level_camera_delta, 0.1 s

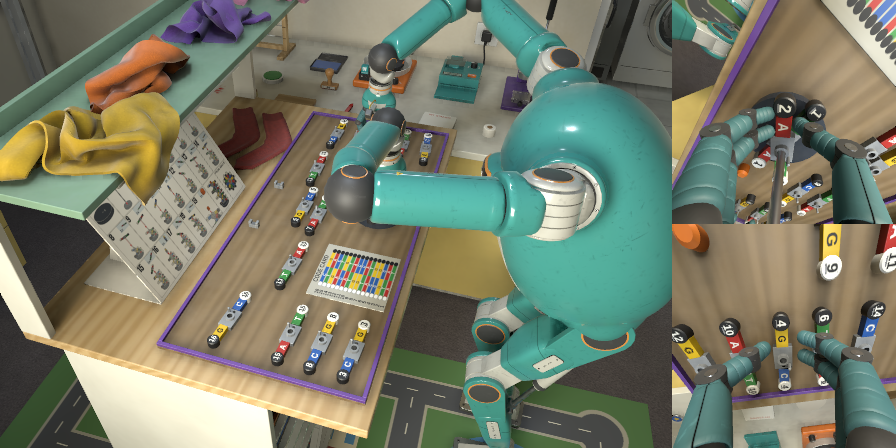R 111 866 1356, -2 100 9, -93 -5 36, 29, tips 0 -23 146, 12 22 147, -12 23 146. L 117 865 1052, 4 99 10, -95 7 -30, 19, tips 0 18 146, 12 -18 146, -12 -18 147. Base. Camera 930, 0 66 75, 100 0 0

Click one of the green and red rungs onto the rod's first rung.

R500500500500500500501t500500500i500500500m500500500 L500500500500500500511t500506500i500496500m500496500 B500500500
